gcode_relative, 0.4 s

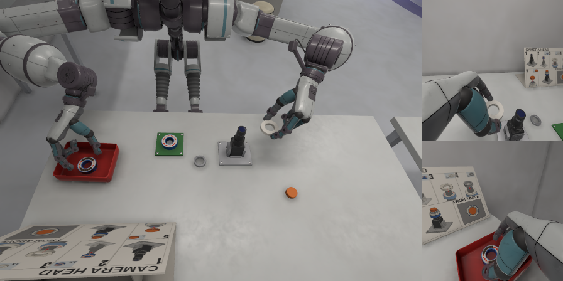R 684 -279 51, 45 33 -83, 63 -77 3, 46, tips 21 12 153, 21 101 155, 9 54 92. L 655 320 182, 8 -55 -83, -99 -10 -3, 30, tips 20 -23 153, 22 -93 155, 9 -56 79. Camera 1071 64 720, -56 10 -83, 6 100 8

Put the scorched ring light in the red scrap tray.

T1 G91 G1 X-14.5 Y34.1 Z26.0 A0.6 B-0.2 C12.0 S43.6
T2 G91 G1 X0.0 Y0.0 Z0.0 A0.0 B0.0 C0.0 S15.6
T2 M100 (thumb) 1.7 -0.1 -0.1
